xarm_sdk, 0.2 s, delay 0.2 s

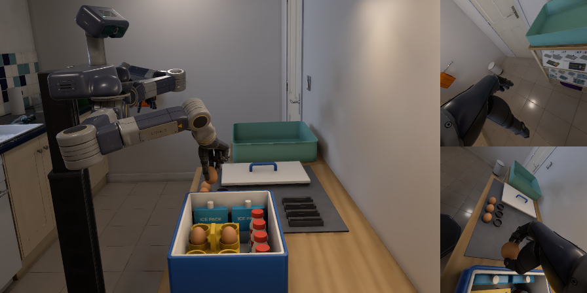R 371 -321 217, 1 1 -100, 50 87 1, 35, tips 15 20 125, 24 70 126, 6 70 125, -10 42 56, -22 42 51. L 162 628 273, 0 0 -100, -71 -71 0, 96, tips 15 12 123, 21 -106 124, 4 -106 125, -13 -107 122, -28 -104 102. Base. Camera 236 -1447 612, 14 95 -27, 99 -16 -4
right.set_servo_cartesian([371.4, -321.4, 217.0, 179.4, 0.0, 150.0])
right.set_gripper_position(312)
right.move_thumb(14.9, 19.9, 124.5)
right.move_index(23.6, 70.2, 125.8)
right.move_middle(5.8, 70.0, 125.3)
right.move_ring(-10.0, 41.9, 56.5)
right.move_little(-21.6, 41.6, 51.1)
left.set_servo_cartesian([162.0, 627.7, 273.1, 179.9, -0.2, -45.0])
left.set_gripper_position(850)
left.move_thumb(15.1, 12.0, 123.1)
left.move_index(21.1, -105.7, 124.2)
left.move_middle(4.0, -106.2, 125.3)
left.move_ring(-12.5, -106.9, 121.6)
left.move_little(-28.1, -104.4, 102.2)
base.move(0.0, 0.0, 0.0)

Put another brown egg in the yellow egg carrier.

right.set_servo_cartesian([344.7, -419.5, 217.1, 180.1, -0.3, 152.4])
right.set_gripper_position(182)
right.move_thumb(15.7, 32.1, 122.4)
right.move_index(22.8, 63.6, 124.5)
right.move_middle(5.8, 64.4, 123.5)
right.move_ring(-10.5, 41.5, 57.0)
right.move_little(-21.0, 40.8, 51.7)
left.set_servo_cartesian([161.9, 627.7, 273.1, 179.9, -0.2, -45.0])
base.move(0.1, 0.2, 0.0)
